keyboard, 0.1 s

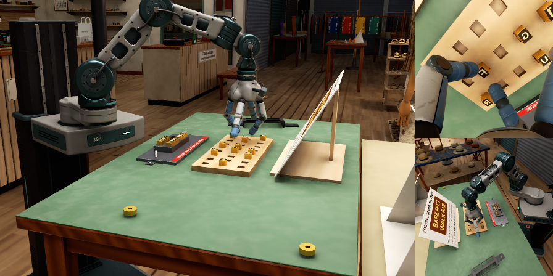R 119 341 1339, 0 100 0, -94 0 33, 27, tips 0 -23 157, 124 0 138, 0 23 158, -124 0 138. Base. Camera 400, 0 27 96, 100 0 0

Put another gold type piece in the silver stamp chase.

-
